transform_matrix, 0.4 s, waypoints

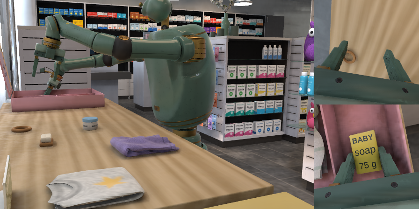R 644 -490 31, 50 -2 -87, -3 -100 0, 44. L 687 63 186, 25 -6 -97, -97 2 -25, 70. Base. Camera 800 1402 267, -41 -90 -15, -91 42 1
right matrix: 0.867 -0.034 0.498 0.644 -0.030 -0.999 -0.015 -0.490 0.498 -0.002 -0.867 0.031; gripper: 0.044
left matrix: -0.031 -0.969 0.246 0.687 -0.998 0.017 -0.061 0.063 0.055 -0.247 -0.967 0.186; gripper: 0.070
base: 0.000 0.000 0.000

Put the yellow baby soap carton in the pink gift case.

right matrix: 0.868 -0.051 0.494 0.644 -0.047 -0.999 -0.021 -0.490 0.494 -0.005 -0.869 0.031; gripper: 0.055
left matrix: -0.032 -0.966 0.256 0.687 -0.998 0.017 -0.059 0.062 0.053 -0.257 -0.965 0.186
base: 0.000 0.001 0.000
